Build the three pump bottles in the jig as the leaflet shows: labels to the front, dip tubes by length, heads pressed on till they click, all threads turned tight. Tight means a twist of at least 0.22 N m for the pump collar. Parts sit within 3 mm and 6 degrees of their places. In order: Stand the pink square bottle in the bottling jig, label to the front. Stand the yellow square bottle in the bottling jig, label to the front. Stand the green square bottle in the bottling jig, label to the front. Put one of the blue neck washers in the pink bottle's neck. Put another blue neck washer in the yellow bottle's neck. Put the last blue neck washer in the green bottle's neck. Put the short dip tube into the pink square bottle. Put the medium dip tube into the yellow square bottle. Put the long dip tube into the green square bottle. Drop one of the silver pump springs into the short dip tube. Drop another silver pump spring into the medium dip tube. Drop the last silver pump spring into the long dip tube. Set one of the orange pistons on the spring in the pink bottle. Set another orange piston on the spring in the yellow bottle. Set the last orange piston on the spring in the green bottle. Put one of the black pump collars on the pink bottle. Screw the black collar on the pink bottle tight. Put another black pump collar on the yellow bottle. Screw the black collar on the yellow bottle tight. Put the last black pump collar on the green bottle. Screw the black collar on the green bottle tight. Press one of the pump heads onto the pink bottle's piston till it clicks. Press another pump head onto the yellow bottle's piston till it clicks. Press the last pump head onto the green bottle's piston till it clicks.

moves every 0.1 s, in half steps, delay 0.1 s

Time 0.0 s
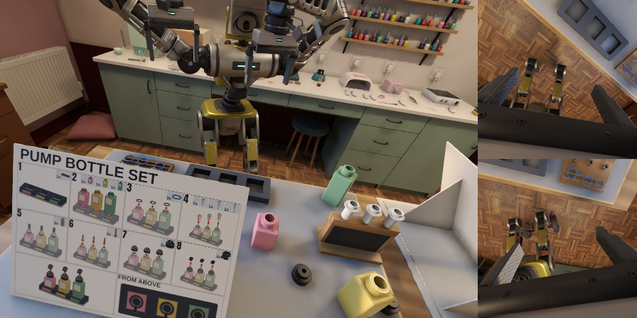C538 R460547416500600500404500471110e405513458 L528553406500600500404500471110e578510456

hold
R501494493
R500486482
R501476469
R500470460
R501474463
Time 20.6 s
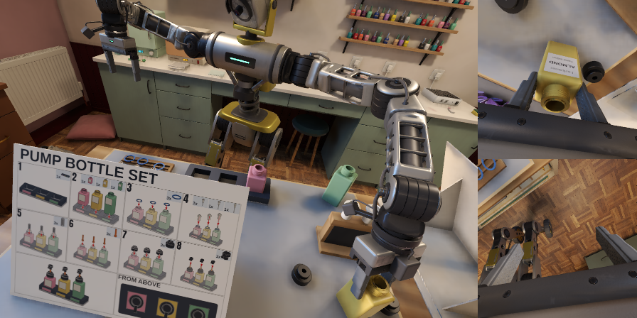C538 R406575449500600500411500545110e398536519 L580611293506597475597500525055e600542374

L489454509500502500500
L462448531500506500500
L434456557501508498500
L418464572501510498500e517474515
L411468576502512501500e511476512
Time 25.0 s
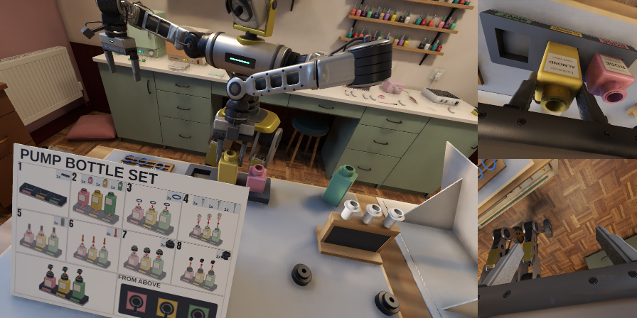C538 R406575449500600500411500545110e398536519 L506606376496596474599501486055e571524369

L500510500e498502499
L500510500
L500510500
L500508500
L500504500502500501511
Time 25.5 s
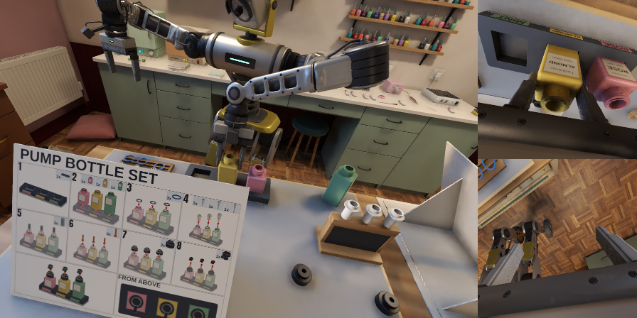C538 R406575449500600500411500545110e398536519 L506609376496596474599500486055e570526369

hold
hold
hold
L500478500
L503454500500498500510
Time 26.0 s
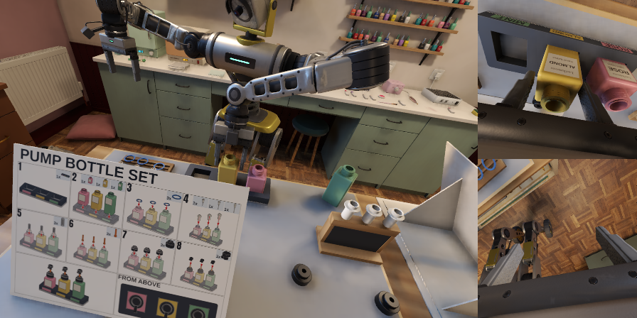C538 R406575449500600500411500545110e398536519 L506607375495597475599501486066e571525369

L513430498500496500500
L531420498503492500500
L566442497507480504500e588484527
L599474494509470505500e620508534
L614490491510466506500
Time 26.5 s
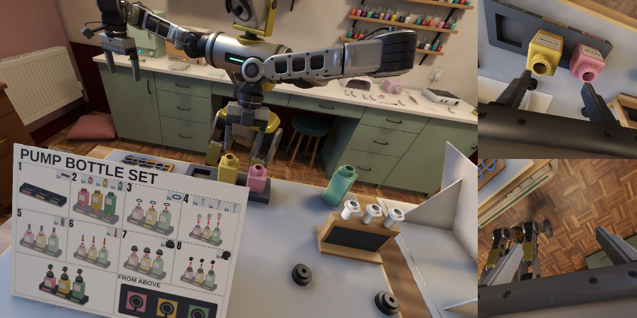C538 R406575449500600500411500545110e398536519 L520592375496597478600504500076e591521376

L617492494512466505500
L617492494511466502500
L617492491511466502500
L619492493510464501500
L619494493510464501500
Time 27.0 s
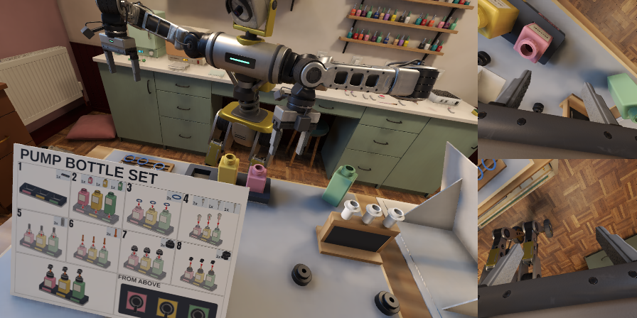C538 R406575449500600500411500545110e398536519 L552589373497599487594507533076e624542395

L617492491510464501500
L617492491511464499500
L619492493511466496500
L619494493511466496500e523534571
L609502492508466497500e520506565
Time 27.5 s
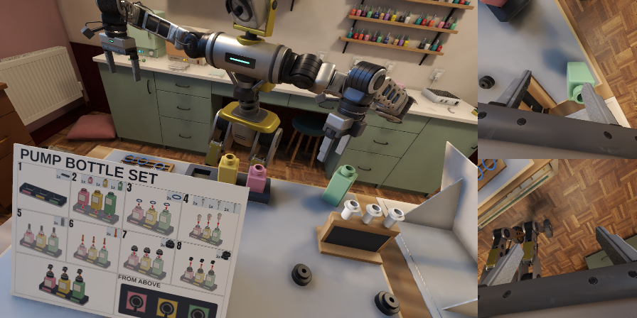C538 R406575449500600500411500545110e398536519 L583587372498600497578504562076e634562417

L594510493507470495500e518492558
L559522496505482497500e513488543
L524530497e507486525
L505522497e505490512
hold
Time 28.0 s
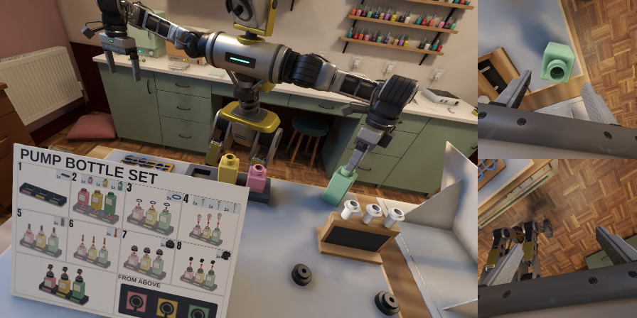C538 R406575449500600500411500545110e398536519 L597593371500600501569500573076e637559427

L500500500
hold
L500498500500502500500
L500496500500518500500e502490501
L497494500500540500500e503476503
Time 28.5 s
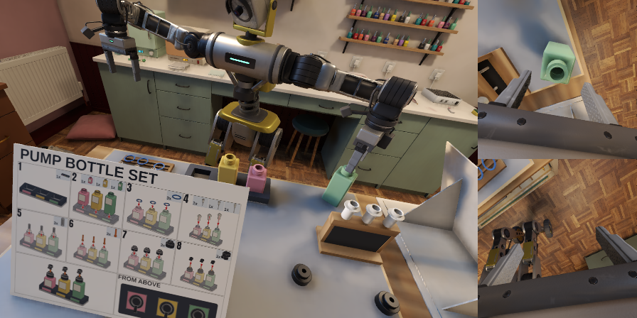C538 R406575449500600500411500545110e398536519 L597592371500600500573500569076e637558427

L497492500500564500500e503466503
L496490502500580500500e503470503
L496488502500588500500e503476503
L496486502499592502500e500488500
L497486500499592502500e502494501
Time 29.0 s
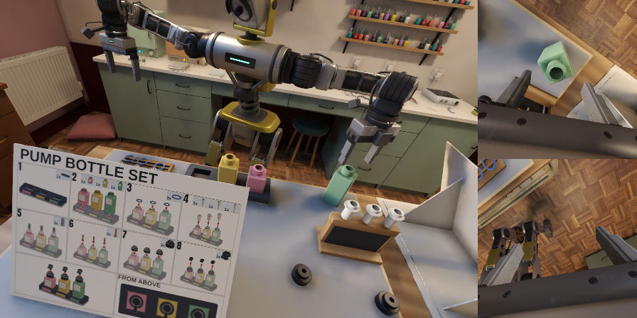C538 R406575449500600500411500545110e398536519 L596590371500600501599500510076e638552427

L497488500500592500500e503488500
L496496502500588500500e500490500
L496508502500578500500
L499522502500550500500
L500528500500520500500
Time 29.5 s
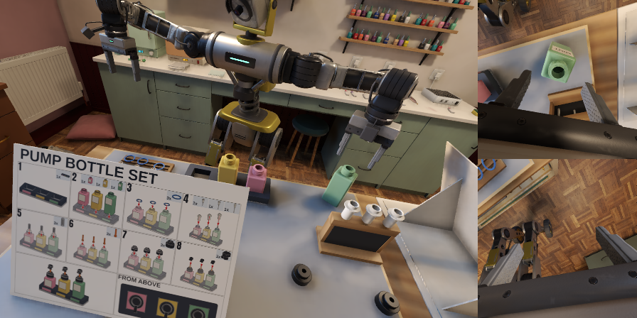C538 R406575449500600500411500545110e398536519 L595590371500600500576500435076e638550428

L500520500
hold
L502502501500500500500
hold
L500500500
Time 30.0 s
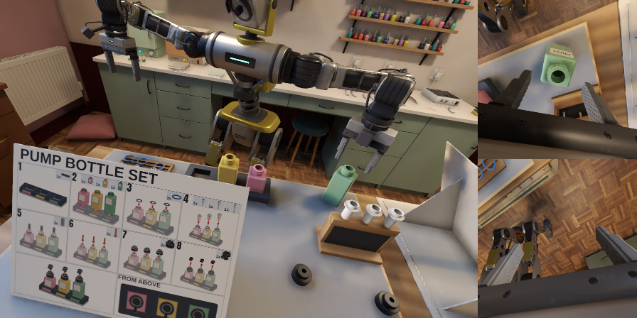C538 R406575449500600500411500545110e398536519 L595593372500600500574500433076e638550428

L500502500
L502516501
L503534503
L502546501
L500550500
L500542500e502504501
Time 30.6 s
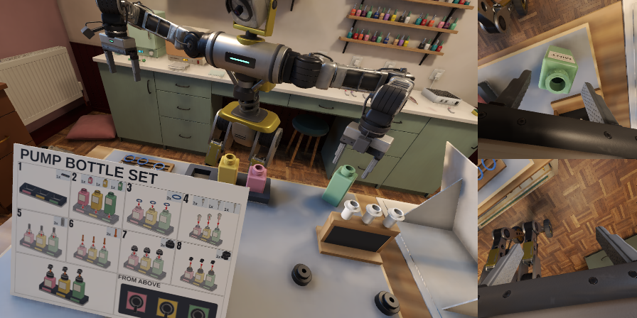C538 R406575449500600500411500545110e398536519 L596601372500600500574500433076e638549430

L500532500
L500516500
L500504500
hold
L500500500500500500477
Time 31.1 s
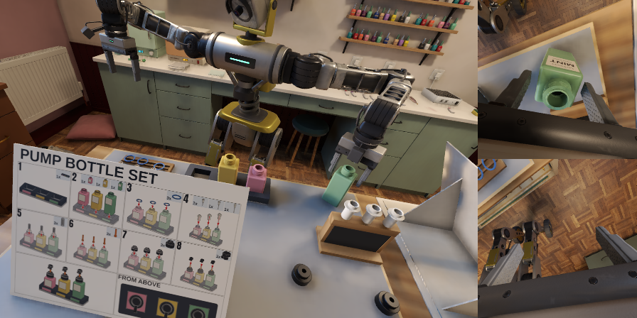C538 R406575449500600500411500545110e398536519 L596606372500600500574500433076e638549430

hold
hold
hold
L500500500500500500497
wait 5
L500502500
hold
hold
L499476502
L492450501498498499500
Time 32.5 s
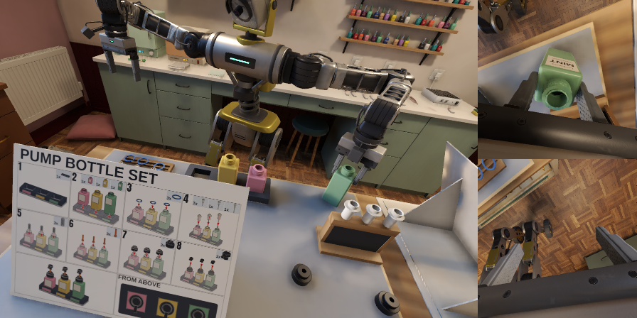C538 R406575449500600500411500545110e398536519 L596604372500600500574500433055e638549430

L464430498498494499500
L433424494500490500500
L405434493502486501500
L389450493502484501500
L382458492500482500500
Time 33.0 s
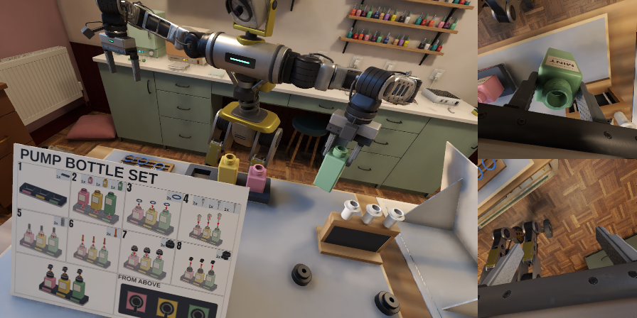C538 R406575449500600500411500545110e398536519 L576587370500600500581500441055e633549411

L381458493500482500500
L381458496500482500500e421486387
L381458499500482500500e410476397
L381458502500482500500e399468409
L381460507502482501500e395468423
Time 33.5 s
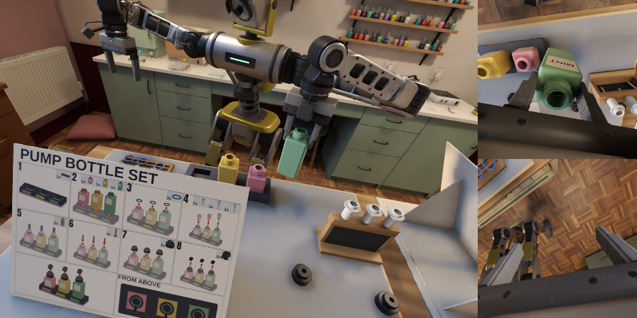C538 R406575449500600500411500545110e398535519 L543575369501600500590499456055e610543380

L380458512502482501500e394450441
L380458515499482502500e394432460
L383458517499482502500e393434473
L384458520500482500500e390442483
L382458522500482500500e388438497
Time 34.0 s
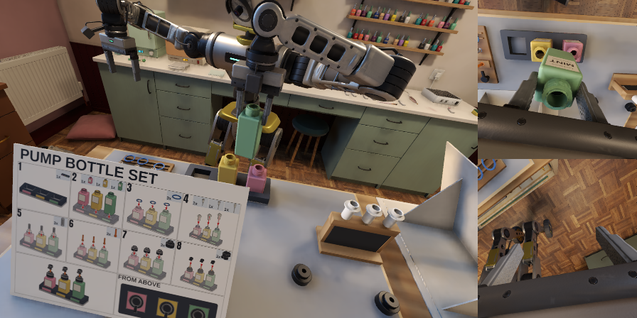C538 R406575449500600500411500545110e398535519 L511563373501600500596500472055e580527369

L385464524499482502500e391444508
L394486524500484503500
L409518518500486503500
L440552511
L472578505500496500500
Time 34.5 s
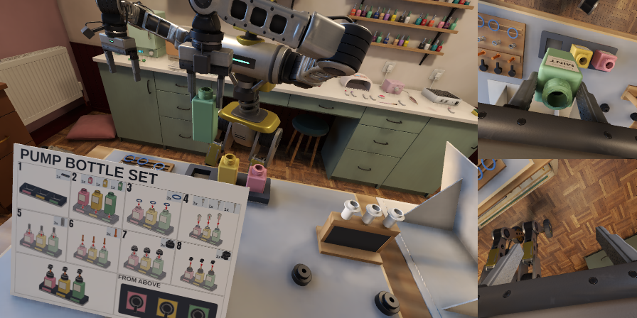C538 R406575449500600500411500545110e398536519 L485564378500600500599500485055e555521370

L492590501
L500590500
L503588500
L500586500
L500570500
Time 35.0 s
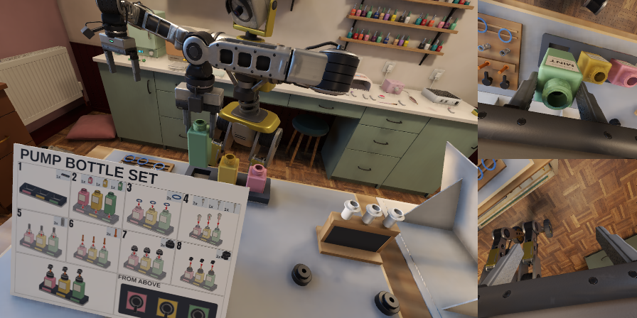C538 R406575449500600500411500545110e398536519 L484589379500600500599500486055e555533367

L500548500
L500524500
hold
L500500500
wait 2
L502504501
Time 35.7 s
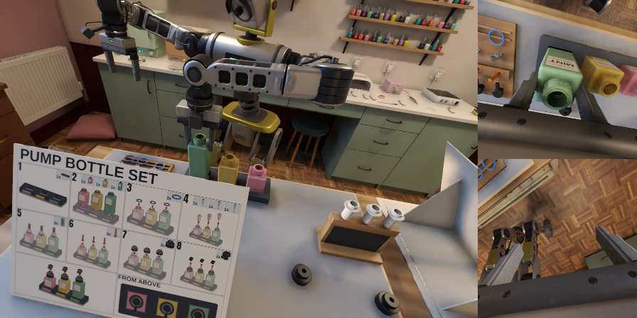C538 R406575449500600500411500545110e398536519 L484595379500600500599500486055e554536366

L502508501
L500512500
L500512500
L500512500
L500510500
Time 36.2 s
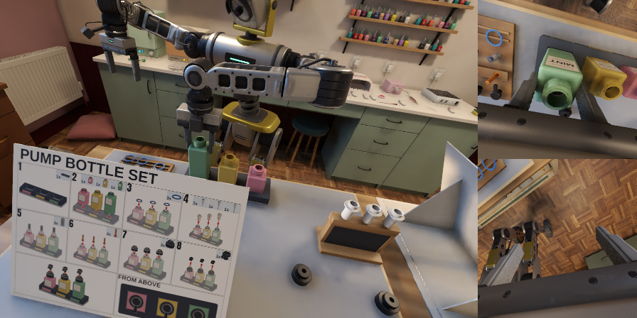C538 R406575449500600500411500545110e398536519 L484598379500600500599500486055e554537366

L500510500
L500510500
L500510500
L500512500500500503500
L500512500
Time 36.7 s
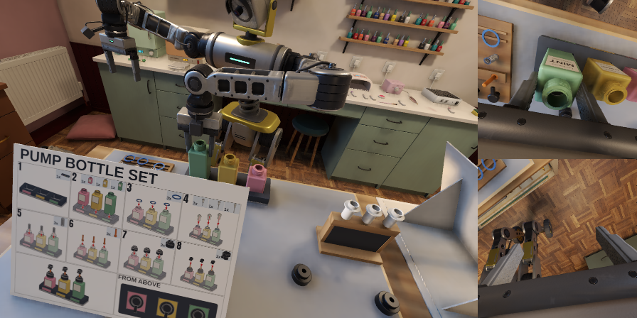C538 R406575449500600500411500545110e398536519 L484601379500600500599500486055e555539366

L500510500500500500500
R500500500 L499510502
L500510500
hold
L500502500500500500511
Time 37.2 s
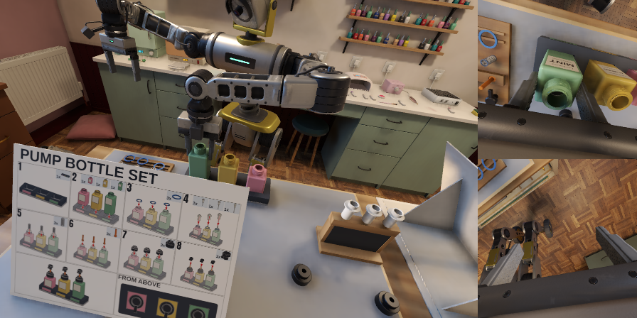C538 R406575449500600500411500545110e398536519 L484604379500600500599500486055e554540365

hold
hold
hold
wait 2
L500476500
L498450499500502500500e502470504
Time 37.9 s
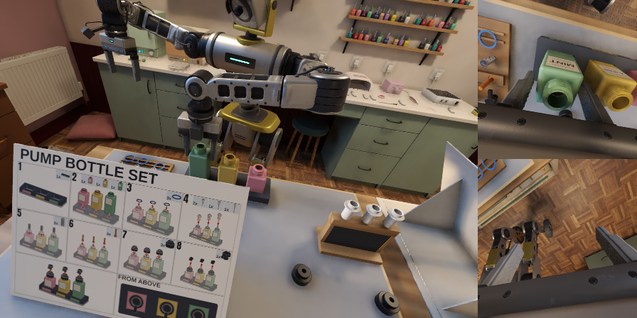C538 R406575449500600500411500545110e398536519 L484604379500600500599500486066e554540365

L493424499500510500500e496460507
L480416498500522500480e485460511
L453452493500554500500
L426498491500584500500
L415530497500596500500
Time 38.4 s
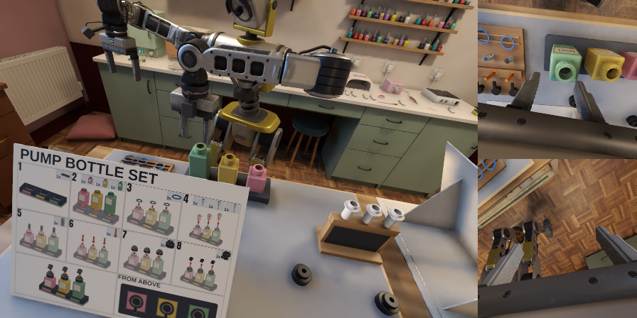C538 R406575449500600500411500545110e398536519 L476588378500600500590500457046e546534368

L417540507499598502500
L422544522499600502500
L426548533499598502500
L433558540499590502500
L443568538499578502500
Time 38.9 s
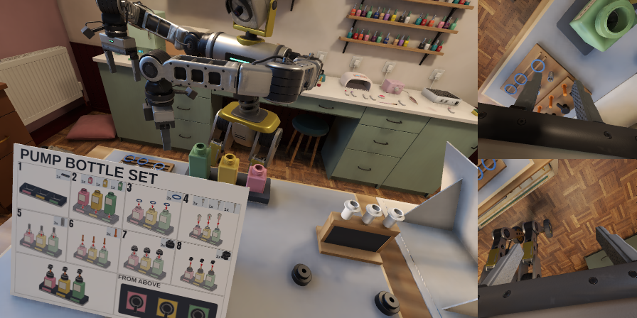C538 R406575449500600500411500545110e398535519 L455599382500600500521500402046e525543376

L462576528499554502500
L481578515500530500500
L493564505500512500500
L497546500
L500524500
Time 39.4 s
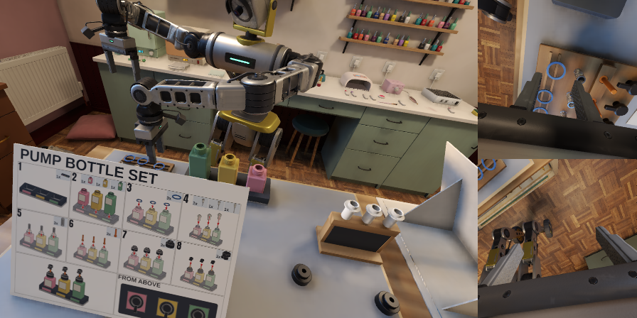C538 R406575449500600500411500545110e398536519 L448618387501600500485500401046e518553380

hold
hold
hold
L502516501
L503530505
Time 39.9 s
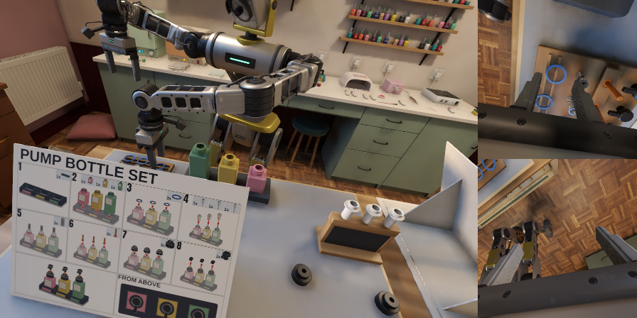C538 R406575449500600500411500545110e398535519 L448620387500600500486500401046e518554380

L506542505
L505550504
L506550502
L507550501508500497487
hold
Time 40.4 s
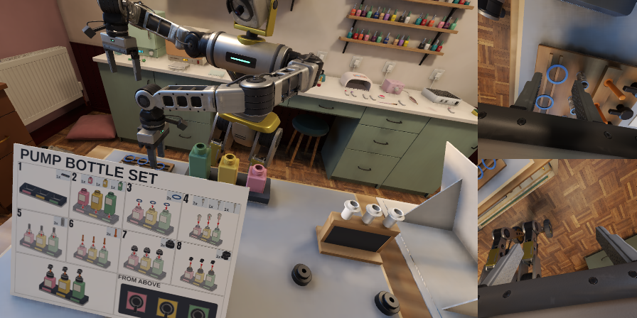C538 R407575449500600500411500545110e398536519 L447621388498600495486495401045e518554380

hold
hold
hold
hold
hold
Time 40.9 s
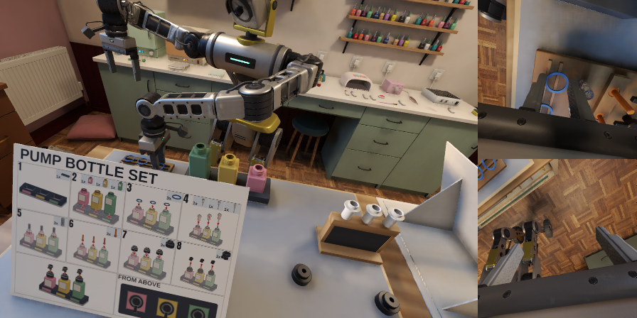C538 R406575449500600500411500545110e398536519 L448626388500600500486499401033e519557380

hold
L500500500
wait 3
L500500500500500500513
hold
hold
